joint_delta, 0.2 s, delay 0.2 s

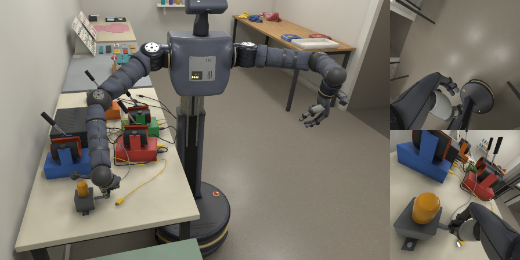R joints 65 46 -99 52 -82 96 17, 444 -449 842, -2 -9 -100, -99 17 1, 0, tips 15 44 125, 23 50 126, 7 45 125, -10 43 56, -22 42 51. L joints 89 70 -80 96 -80 112 -64, 440 375 1131, -24 -63 -74, 13 -78 62, 29, tips 15 -25 124, 23 -68 126, 6 -69 125, -10 -40 66, -22 -39 59. Torso joints 798. Base. Camera 1382 -285 1711, -84 18 -52, 19 98 4

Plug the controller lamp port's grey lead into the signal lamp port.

R498499499477494499485500t502523490i497487495m498491495r500500500l500500501 L501495500501501502507501t499501500i500499500m500500500r500500500l501500499 B500500500
